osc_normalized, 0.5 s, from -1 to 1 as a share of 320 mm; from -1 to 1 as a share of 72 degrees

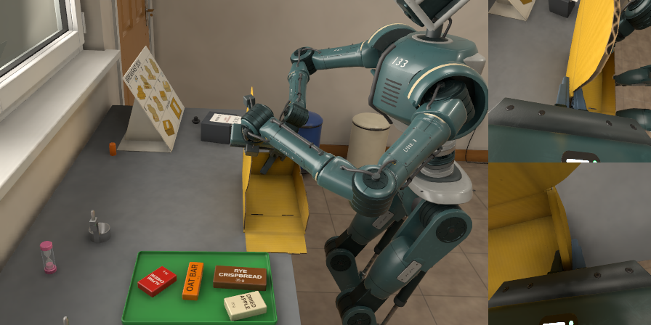R 433 -112 23, 42 0 -91, 2 -100 1, 9. L 490 97 194, 5 -71 -70, -100 0 -7, 4. Base. Camera 533 1256 761, -2 -89 -46, -100 0 4

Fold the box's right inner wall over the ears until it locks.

[-0.003, -0.004, 0.025, 0.008, 0.001, -0.007, 1.00, 0.005, 0.104, 0.011, 0.000, -0.017, 0.010, 0.50, 0.000, 0.000, 0.000]
